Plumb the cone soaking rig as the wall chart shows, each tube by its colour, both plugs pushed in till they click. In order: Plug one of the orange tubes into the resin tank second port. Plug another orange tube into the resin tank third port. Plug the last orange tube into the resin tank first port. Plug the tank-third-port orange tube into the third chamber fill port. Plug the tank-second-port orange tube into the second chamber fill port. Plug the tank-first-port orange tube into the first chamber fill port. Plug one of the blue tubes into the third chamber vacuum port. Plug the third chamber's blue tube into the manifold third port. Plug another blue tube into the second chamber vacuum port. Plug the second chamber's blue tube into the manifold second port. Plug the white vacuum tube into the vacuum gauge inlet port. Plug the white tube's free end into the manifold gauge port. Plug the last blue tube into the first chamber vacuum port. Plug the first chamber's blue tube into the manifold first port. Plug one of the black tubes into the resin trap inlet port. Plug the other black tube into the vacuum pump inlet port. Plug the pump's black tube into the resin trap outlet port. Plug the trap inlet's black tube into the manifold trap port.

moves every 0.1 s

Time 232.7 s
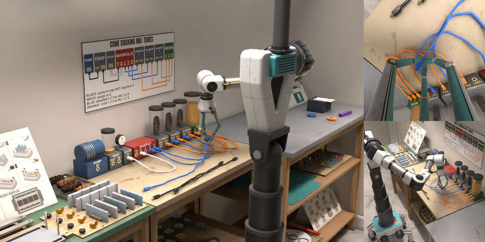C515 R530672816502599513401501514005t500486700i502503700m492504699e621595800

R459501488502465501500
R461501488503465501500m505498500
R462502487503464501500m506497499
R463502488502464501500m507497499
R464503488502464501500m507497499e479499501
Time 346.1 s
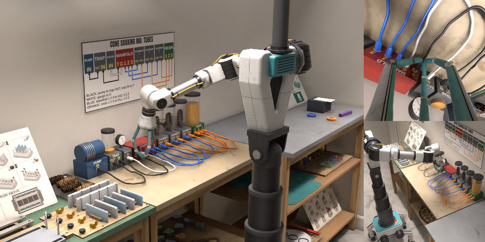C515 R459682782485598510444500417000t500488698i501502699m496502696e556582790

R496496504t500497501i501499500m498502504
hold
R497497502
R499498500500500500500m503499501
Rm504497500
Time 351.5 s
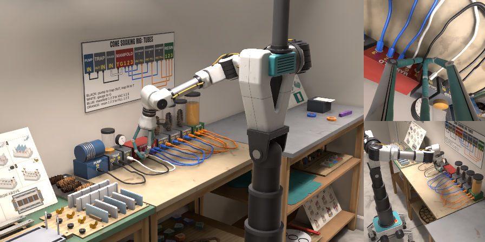C515 R459683784485598511443500418001t500489699i503502700m497505697e557582790

R500498498501501500500t500525490i468481481m523484487
R500498497501503501500t500528488i464480478m525482485
R499498497501505501500t500529487i463479477m527481484
R498498497501506501500t500526489i466481480m523484487
R497498499501504501500t500518493i476486487m514489493
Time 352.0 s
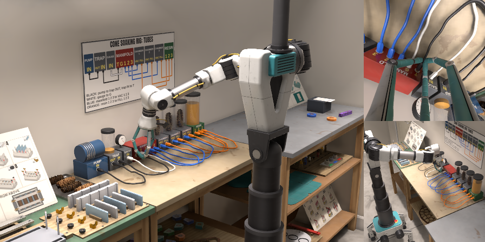C515 R459682784484598512439500421000t500489698i503501699m498504696e557583790

R496498500t500514495i480489490m509492496
R494498503t500518494i476487488m513489494
R492498505t500521492i472485485m517487491
R490497507t500524490i469483482m520485489
R489497508t500527489i466481480m523483487
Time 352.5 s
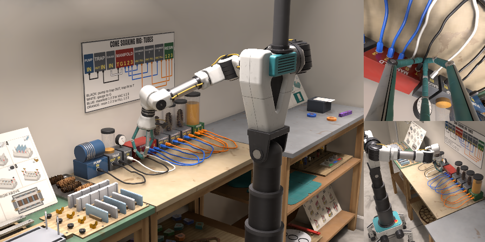C515 R458682784485598513437500422000t500489699i504501700m499504696e555583789

R490496507t500529487i462479476m526481484
hold
R497497502
R500498499
R501498498
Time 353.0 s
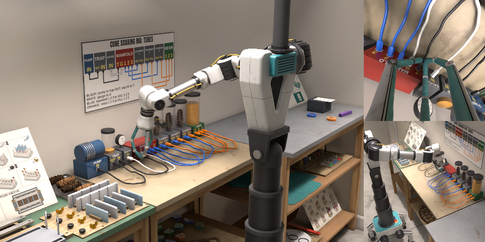C515 R457682785484598513437500422000t500489698i504501700m499504695e555583788

R502499498
hold
hold
hold
Rt500525489i467481480m522484487
R500498499t500512495i484492491m508492496
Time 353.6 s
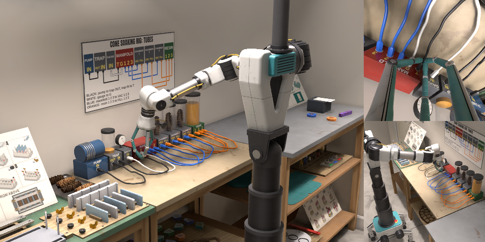C515 R457682785484598513437500422000t500489698i504501700m499504695e556583789

Rt500497500i506504498m490502502
Rt500491501i513508500m484506504
Rt500490502i516509501m483506505
Ri511506501m486504503
Rt500499500i503502500m487503502
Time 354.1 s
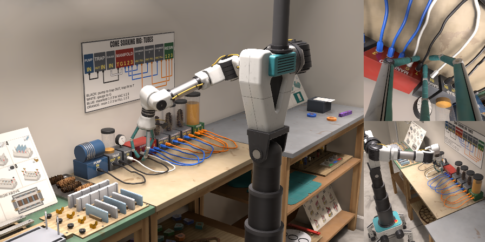C515 R458682784484598513438500422026t500479700i519511699m488510699e556583789

Ri499500500m487502502
Rm486502502
Rm485502502
R499496500m485502502
R500491499m485503502
R503483497m485503502
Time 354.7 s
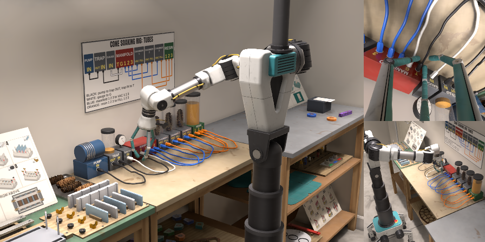C515 R458682784484598513438500422026t500480699i518510699m485510699e556583790

R507473493m485502502e506485508
R516465487499501499500e514478513
R529460479m504499499
R540458474498500498500m510498498
R546459471498500497500m511498498
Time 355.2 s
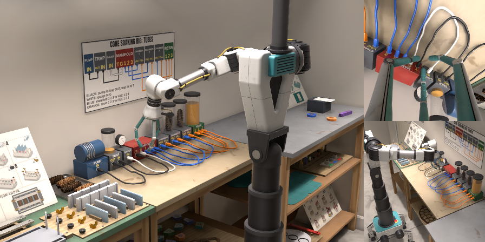C515 R466668778484598513437500422032t500480699i518510699m476511700e563575795

R548460470498500496500
R548461469498500496500m503500500e529479514
R545463471498500497500e527480512
R539467475498500497500e522482509
R531475480498500497500e516487506
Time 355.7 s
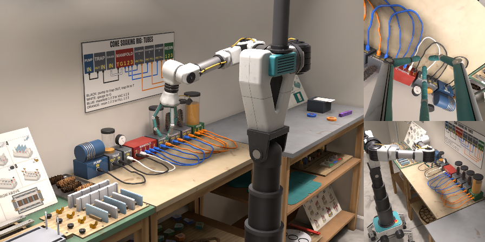C515 R486652767487599510437500422028t500480699i518510699m483510699e576566801

R521482486e511489504
R513490490
R507494494
hold
hold
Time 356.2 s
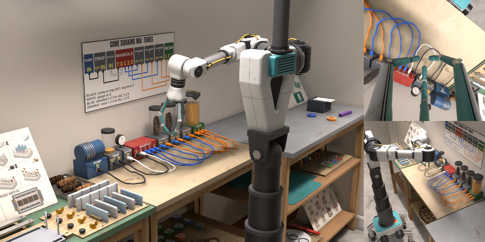C515 R493647763489599509437500422028t500480699i518510699m483510699e578563802

hold
hold
hold
hold
hold
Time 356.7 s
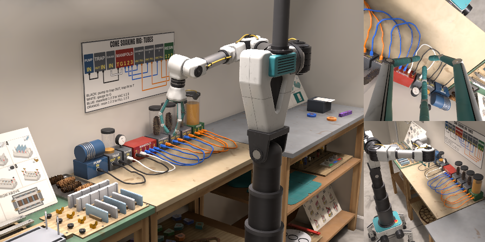C515 R493647763489599509437500422028t500480699i518510699m483510699e578563802

hold
hold
hold
hold
hold
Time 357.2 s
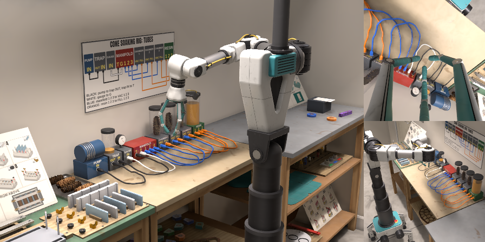C515 R493647763489599509437500422028t500480699i518510699m483510699e578563802

done
